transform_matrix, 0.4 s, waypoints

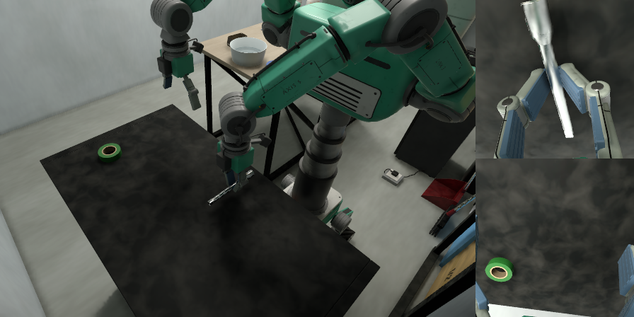R 495 -229 1058, -1 0 -100, 0 100 0, 116. L 523 25 938, 0 1 -100, 0 100 1, 12. Base. Camera 863 371 1510, -50 -50 -70, -73 68 4
right matrix: -1.000 0.000 -0.008 0.495 0.000 1.000 -0.003 -0.229 0.008 -0.003 -1.000 1.058; gripper: 0.116
left matrix: -1.000 0.001 -0.003 0.523 0.001 1.000 0.010 0.025 0.003 0.010 -1.000 0.938; gripper: 0.012
base: 0.000 0.000 0.000

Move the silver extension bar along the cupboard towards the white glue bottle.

right matrix: -1.000 0.000 -0.001 0.501 0.000 1.000 0.001 -0.220 0.001 0.001 -1.000 1.040
left matrix: -1.000 0.010 0.000 0.522 0.010 1.000 0.003 -0.010 0.000 0.003 -1.000 0.915; gripper: 0.009
